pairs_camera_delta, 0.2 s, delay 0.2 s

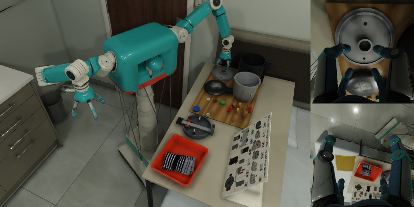R -299 24 1123, 3 72 70, 81 -43 40, 126, tips 0 -73 123, 72 0 123, 0 72 123, -72 0 123. L 526 -292 1923, 3 73 69, 95 -25 21, 64, tips 0 39 123, 39 0 123, 0 -39 123, -38 0 123. Base. Camera 1239, -3 -72 -70

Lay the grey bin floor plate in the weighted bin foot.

R: position x=+0 y=+0 z=+0 index index_x=+0 index_y=+0 index_z=+0 ring ring_x=+0 ring_y=+0 ring_z=+0 | L: position x=+12 y=+19 z=+26 rotation rx=+0.5 ry=+0.4 rz=+0.3 grip=-1 thumb thumb_x=+0 thumb_y=+0 thumb_z=+0 index index_x=+0 index_y=+0 index_z=+0 middle middle_x=+0 middle_y=+0 middle_z=+0 ring ring_x=+0 ring_y=+0 ring_z=+0 | base forward=+0 left=+0 turn_left=+0.0
